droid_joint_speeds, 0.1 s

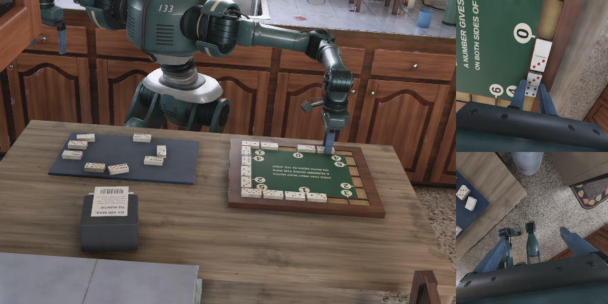R joints 120 53 -97 119 -66 97 -114, 364 -203 1063, 0 0 -100, 0 -100 0, 110. L joints 101 128 -99 101 -97 92 -89, 135 638 884, -1 0 -100, -89 -46 1, 24. Torso joints 352. Base. Camera 1523 1001 1647, -78 -38 -50, -48 88 7

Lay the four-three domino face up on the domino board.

[0.00, 0.01, 0.00, 0.00, 0.00, 0.00, 0.00, 0.00, 0.02, 0.03, 0.03, -0.01, 0.05, 0.01, -0.03, 0.68, 0.000, 0.000, 0.000, 0.00]
